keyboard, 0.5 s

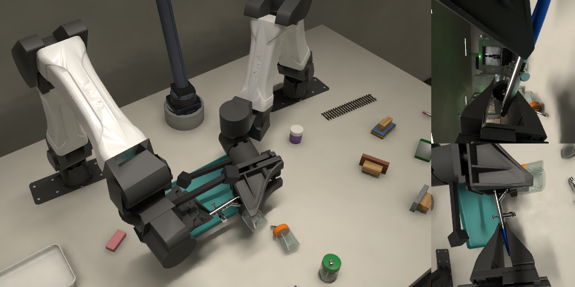R -21 646 470, 32 87 37, 52 16 -84, 11. L 58 641 464, 37 6 -93, 8 99 10, 32. Camera 739, -1 70 71, 100 1 0

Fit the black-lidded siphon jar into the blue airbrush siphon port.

R> s1 x10 L> s1 k3 j1 x10
